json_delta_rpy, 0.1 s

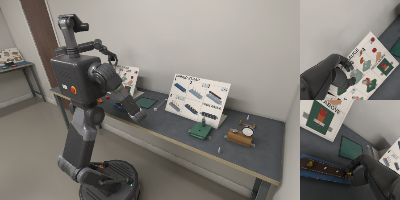R 299 -58 41, 1 0 -100, 96 -27 1, 7, tips 15 35 125, 24 55 125, 6 59 126, -10 43 57, -22 42 51. L 481 248 303, 0 0 -100, -97 26 0, 25, tips 15 -27 124, 24 -67 126, 6 -66 125, -10 -40 66, -21 -39 60. Base. Camera -546 -959 699, 70 55 -45, 59 -80 -7

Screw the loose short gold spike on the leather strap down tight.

{"right": {"position": {"x": 0.3, "y": 0.1, "z": -0.4}, "rotation": {"roll": 0.0, "pitch": 0.0, "yaw": 0.2}, "grip": 0.08, "thumb": {"thumb_x": 0.0, "thumb_y": -1.8, "thumb_z": 0.2}, "index": {"index_x": 0.1, "index_y": 1.0, "index_z": 0.2}, "middle": {"middle_x": 0.1, "middle_y": 1.2, "middle_z": 0.2}}, "left": {"grip": 0.25}}
